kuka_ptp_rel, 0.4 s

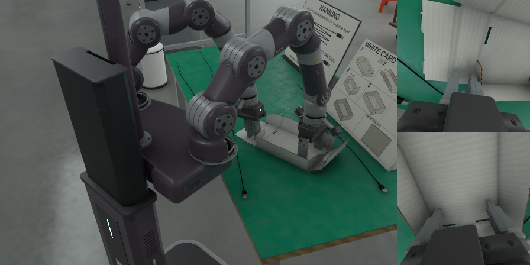R joints 11 41 20 100 0 20 -104, 435 -263 15, 0 0 -100, 100 4 0, 87. L joints -34 31 36 89 25 20 13, 380 -63 26, 1 -18 -98, 3 -98 18, 22. Torso joints 689. Base. Camera -518 -801 838, 54 62 -56, 72 -69 -7

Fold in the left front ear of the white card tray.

R: GRIP(88.1)
L: PTP_REL {A1 -3.30, A2 5.09, A3 -4.30, A4 -4.56, A5 -4.27, A6 3.08, A7 7.94}
L: GRIP(10.0)
